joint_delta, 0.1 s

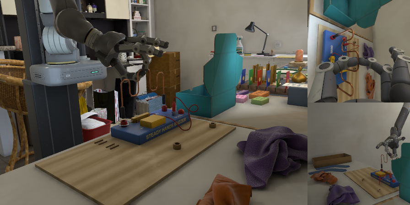R joints 48 15 31 138 84 46 -134, 566 38 994, 64 55 -55, 64 1 76, 0, tips 0 -14 157, 30 95 176, 0 8 159, -30 94 176. Torso joints 715. Base. Camera 1173 -512 1098, -70 67 -25, 69 72 -3

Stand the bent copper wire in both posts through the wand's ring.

R498502500500504498498501t500508496i500500500m500489494r500500500 B500500500
